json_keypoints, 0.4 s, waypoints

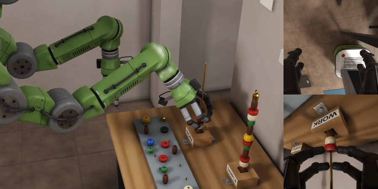R 666 -36 83, 61 -23 -76, 34 94 0, 21, tips 18 -18 131, 18 19 131, -18 10 127, -18 -10 127. L 383 271 4, 0 0 -100, -5 -100 0, 126, tips 18 74 147, 18 -74 147, -18 -74 147, -18 74 147. Base. Camera 384 -1051 843, 7 84 -54, 100 -8 0
{"right": {"points": [592.8, -8.9, 174.0, 659.5, -55.1, 83.2, 673.5, -16.9, 83.2], "thumb": [18.4, -17.8, 130.9], "index": [18.4, 18.9, 131.0], "middle": [-18.4, 9.7, 127.1], "ring": [-18.4, -10.3, 127.2]}, "left": {"points": [382.4, 270.8, 123.8, 378.9, 198.1, 3.6, 386.4, 344.1, 4.0], "thumb": [18.4, 74.0, 146.6], "index": [18.4, -74.0, 146.6], "middle": [-18.4, -74.0, 146.6], "ring": [-18.4, 74.1, 146.5]}, "base": [0.0, 0.0, 0.000]}

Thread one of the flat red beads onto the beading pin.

{"right": {"points": [592.8, -9.0, 173.5, 659.2, -56.1, 82.7, 673.9, -15.8, 82.7], "thumb": [18.4, -19.0, 130.9], "index": [18.4, 20.1, 131.1], "middle": [-18.4, 12.2, 127.3], "ring": [-18.4, -12.8, 127.4]}, "left": {"points": [382.3, 270.9, 123.7, 378.9, 198.3, 3.5, 386.3, 344.2, 4.0], "index": [18.4, -74.1, 146.5], "middle": [-18.4, -74.1, 146.5]}, "base": [0.0, 0.1, 0.000]}
